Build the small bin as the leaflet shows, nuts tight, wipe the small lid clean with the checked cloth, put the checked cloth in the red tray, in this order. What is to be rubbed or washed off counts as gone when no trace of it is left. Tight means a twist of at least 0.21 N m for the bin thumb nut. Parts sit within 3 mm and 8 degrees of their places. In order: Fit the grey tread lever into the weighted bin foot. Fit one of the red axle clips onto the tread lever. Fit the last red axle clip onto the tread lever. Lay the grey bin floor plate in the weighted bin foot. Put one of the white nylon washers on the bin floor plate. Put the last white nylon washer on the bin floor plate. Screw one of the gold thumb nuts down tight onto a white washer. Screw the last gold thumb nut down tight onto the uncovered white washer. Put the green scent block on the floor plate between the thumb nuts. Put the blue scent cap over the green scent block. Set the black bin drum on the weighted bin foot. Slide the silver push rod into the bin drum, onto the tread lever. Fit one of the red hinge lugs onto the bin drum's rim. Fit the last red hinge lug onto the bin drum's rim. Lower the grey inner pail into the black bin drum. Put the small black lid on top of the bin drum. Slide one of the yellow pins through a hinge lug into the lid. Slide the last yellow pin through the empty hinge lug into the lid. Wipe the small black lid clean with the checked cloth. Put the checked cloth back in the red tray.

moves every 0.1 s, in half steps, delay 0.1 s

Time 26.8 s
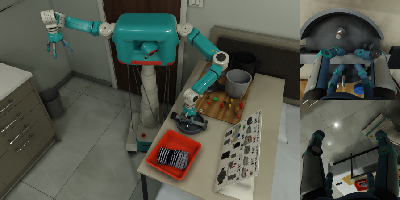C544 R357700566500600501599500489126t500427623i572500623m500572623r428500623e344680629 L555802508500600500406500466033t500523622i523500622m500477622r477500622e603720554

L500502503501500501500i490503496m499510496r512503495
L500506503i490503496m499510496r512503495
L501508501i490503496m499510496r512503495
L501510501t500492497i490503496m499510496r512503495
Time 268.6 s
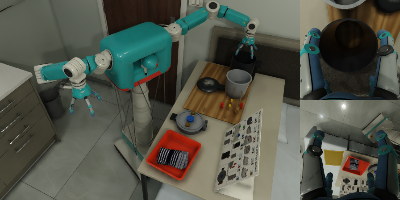C544 R419700445500600501581500558126t500427623i572500623m500572623r428500623e368679483 L667750621500600500405500468126t500577621i576500621m500408612r421500620e602683651

Li495500500r509500502
Li496500499r505500500
Li498500500r504500500
Lt500495502i495500501m500501501r504500501
Lt500498501i499500500m500499499r500500499
Lt500491504m500507506r501500499
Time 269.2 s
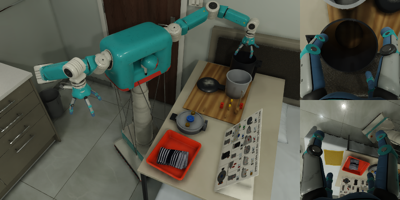C544 R419700445500600501581500558126t500427623i572500623m500572623r428500623e368679483 L667750621500600500405500468126t500579619i564500624m500398603r435500624e602683651

Lt500490503m500509507r500500499
Lt500490503m500511509
Lt500494501m500512508
Lt500497500m500512508
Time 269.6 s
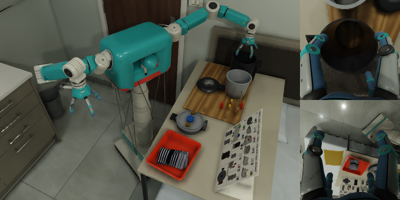C544 R419700445500600501581500558126t500427623i572500623m500572623r428500623e368679483 L667750621500600500405500468126t500569623i564500623m500408611r436500623e602683651

Lt500498500m500510506
Lm500512507
Lt500498500m500512507
Lm500511505
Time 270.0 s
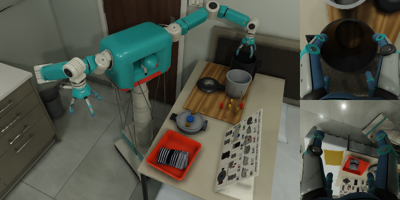C544 R419700445500600501581500558126t500427623i572500623m500572623r428500623e368679483 L667750621500600500405500468126t500566623i564500623m500421619r436500623e602683651

Lm500510503
Li499500500r501500500
Lt500495502i489500502m500511504r511500502
Lt500501500i501500500m500501500r500500501
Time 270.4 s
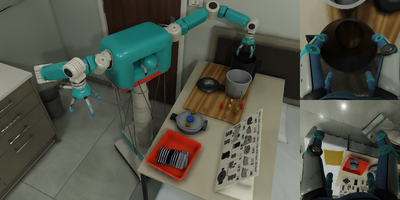C544 R419700445500600501581500558126t500427623i572500623m500572623r428500623e368679483 L667750621500600500405500468118t500564623i564500623m500432623r436500623e602683651

Lt500497501i495500501m500506501r505500501
Lt500502499i505500499m500500498r495500499
hold
hold
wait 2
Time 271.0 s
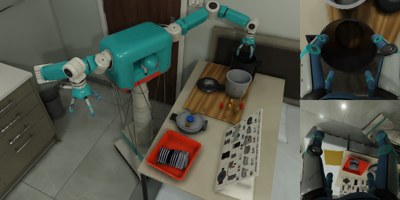C544 R419700445500600501581500558126t500427623i572500623m500572623r428500623e368679483 L667750621500600500405500468115t500564623i564500623m500436623r436500623e602683651

hold
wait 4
L504516504
L513540507502500500500
L513556507
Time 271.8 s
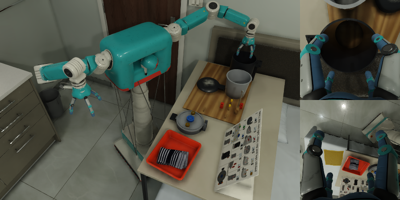C544 R419700445500600501581500558126t500427623i572500623m500572623r428500623e368679483 L667751621500600500405500468115t500564623i564500623m500436623r436500623e603683650

L506558503
L500550502
L498538502t500501500i502500500m500499500r498500500
L498522500t500510499i510500499m500490499r490500499
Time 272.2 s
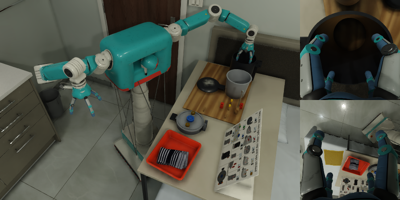C544 R419700445500600501581500558126t500427623i572500623m500572623r428500623e368679483 L669763622500600501405500468115t500564623i564500623m500436623r436500623e605687647

Lt500516495i518500494m500482494r482500494
Lt500519492i519500492m500481492r481500492
hold
L500496502t500512493i510500494m500490494r489500493
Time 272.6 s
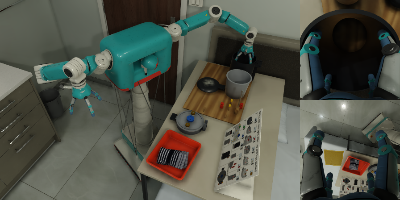C544 R419700445500600501581500558126t500427623i572500623m500572623r428500623e368679483 L669766622500600501405500468126t500576620i576500621m500424620r424500621e606688647

Lt500513492i512500492m500488493r487500492
Lt500515491i514500491m500486492r485500491
Lt500516490i516500490m500484490r483500490
Li518500490m500482489r481500489
Li519500488m500480488r479500487
Li521500487m500478487r478500486
Li523500485m500476485r476500484
Li524500484m500475483r474500483
Li526500482m500473481r473500481
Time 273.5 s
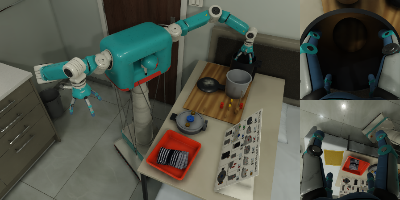C544 R419700445500600501581500558126t500427623i572500623m500572623r428500623e368679483 L669766622500600501405500469126t500576619i576500620m500425621r424500620e606688647

Li527500480m500472479r471500479
Lt500517490i529500479m500470477r470500476
Li530500476m500469475r468500473
Li531500473m500467471r467500470
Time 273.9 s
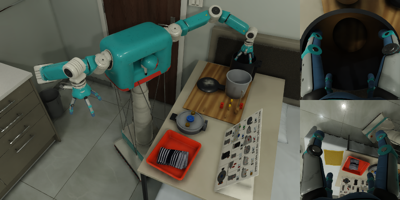C544 R419700445500600501581500558126t500427623i572500623m500572623r428500623e368679483 L669766622500600501405500469126t500576619i576500622m500425623r425500623e606688647

Li533500471m500466469r466500469
Li534500469m500464467r466500469
Li534500468m500466468r468500470
Lt500517489i533500469m500467469r469500471
Li532500470m500468470r470500472
Lt500518489i531500471m500469471r471500473
Li530500472m500471473r472500474
Lt500519488i528500473m500472474r474500475
Lt500519488i527500475m500473475r475500476
Li526500476m500475476r477500477
Lt500520487i524500476m500476476r478500477
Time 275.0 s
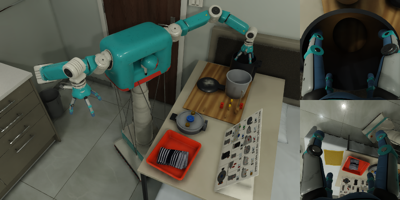C544 R419700445500600501581500558126t500427623i572500623m500572623r428500623e368679483 L669766622500600501405500469126t500576619i576500623m500425623r425500623e606688647

Lt500521486i522500477m500478477r479500477
Li521500478m500478478r479500478
Lt500522486i521500478m500478478r479500478
Lt500523485i521500478m500478478r479500478
Lt500523484i521500477m500478477r479500477
Lt500524484i521500478m500478478r479500478
Lt500524483i521500477m500478477r479500477
Lt500525483i521500478m500478478r479500478
Lt500525482i521500477m500478477r479500477
Li521500477m500478477r479500477
Lt500526482i521500478m500478478r479500478
Lt500526481i521500477m500478477r479500477
Li521500478m500478478r479500478
Lt500527480i521500477m500478477r479500477
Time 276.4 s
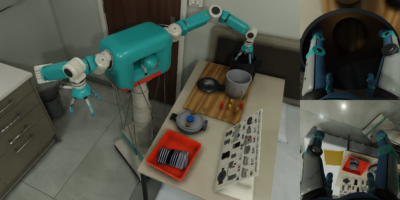C544 R419700445500600501581500558126t500427623i572500623m500572623r428500623e368679483 L669766622500600501405500469126t500576619i576500623m500425623r425500623e606688647

Li521500477m500478477r479500477
Lt500528480i521500478m500478478r479500478
Lt500528479i521500477m500478477r479500477
Li521500478m500478478r479500478
Lt500529478i521500477m500478477r479500477
Li521500477m500478477r479500477
Lt500530477i521500477m500478477r479500477
Li521500477m500478477r479500477
Lt500531476i521500478m500478478r479500478
Lt500531475i521500477m500478477r479500477
Lt500532474i521500477m500478477r479500477
Li521500478m500478477r478500477
Lt500532473i521500477m500478477r478500477
Lt500533473i521500478m500478477r478500477
Li521500478m500478478r478500478
Li521500477m500478477r478500477
L498482500t500533472i521500477m500478477r478500477
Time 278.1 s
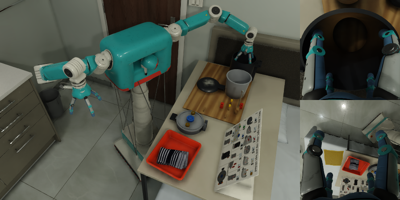C544 R419700445500600501581500558126t500427623i572500623m500572623r428500623e368679483 L669766622500600501405501469126t500577619i575500623m500426624r425500623e606688647

L498448500i521500477m500478477r478500477
L500414500i521500478m500477477r478500478
L500404500t500532473i521500477m500476476r478500477
L500406500i521500477m500476476r478500477
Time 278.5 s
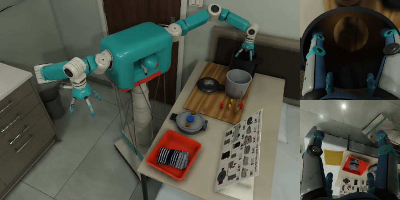C544 R419700445500600501581500558126t500427623i572500623m500572623r428500623e368679483 L669757622500600501405500469126t500579617i575500623m500428625r425500623e604685648

L500408500t500531474i521500477m500476476r478500477
L500408500i521500477m500476476r478500477
L498406500i521500477m500476476r478500477
L491410493t500531474i521500477m500476476r478500477
